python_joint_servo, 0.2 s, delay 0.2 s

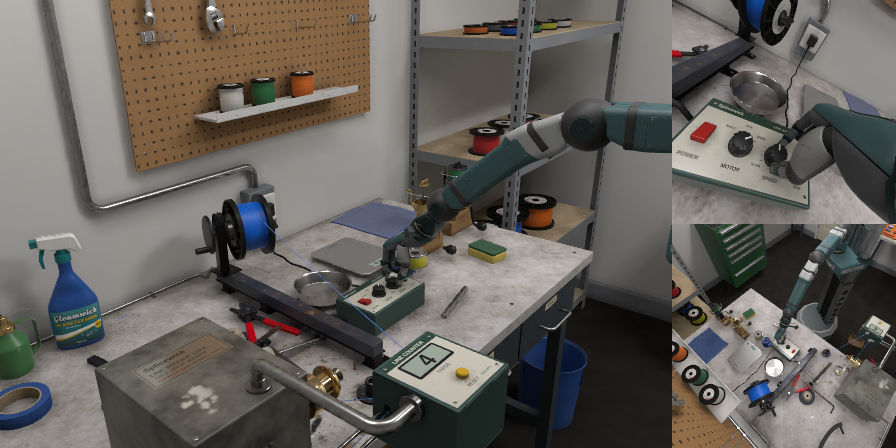R joints -35 83 49 12 24, 651 451 879, -13 21 -97, 96 28 -7, 12, tips 11 27 124, 16 63 125, 6 45 63. Torso joints 811. Base. Camera -544 971 1546, 88 -28 -37, -31 -95 -3
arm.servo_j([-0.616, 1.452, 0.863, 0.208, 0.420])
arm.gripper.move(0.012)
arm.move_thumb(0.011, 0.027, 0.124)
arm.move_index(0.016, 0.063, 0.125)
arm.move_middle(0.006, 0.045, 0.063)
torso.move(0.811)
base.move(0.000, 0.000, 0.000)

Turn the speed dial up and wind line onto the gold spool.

arm.servo_j([-0.605, 1.408, 1.069, -0.097, 0.826])
arm.gripper.move(0.000)
arm.move_thumb(0.025, 0.064, 0.108)
arm.move_index(0.021, 0.032, 0.109)
